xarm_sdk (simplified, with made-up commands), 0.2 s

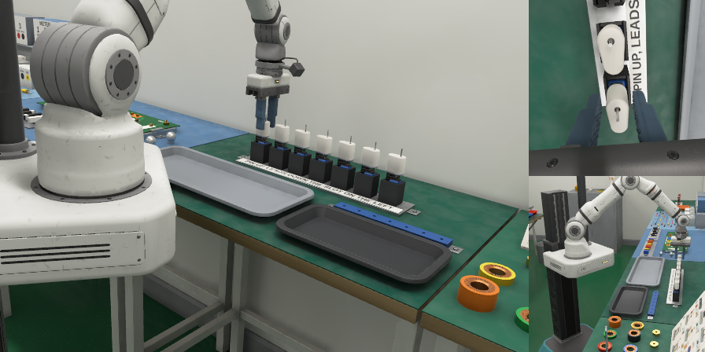R 447 458 907, 0 -1 -100, -82 -58 1, 31. Base. Camera 97 -739 1212, 27 90 -33, 96 -26 7
arm.set_servo_cartesian([446.6, 458.4, 907.2, 179.6, -0.4, -54.6])
arm.set_gripper_position(236)
base.move(0.0, 0.0, 0.0)

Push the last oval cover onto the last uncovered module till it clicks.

arm.set_servo_cartesian([446.7, 458.5, 930.9, 179.6, -0.4, -54.6])
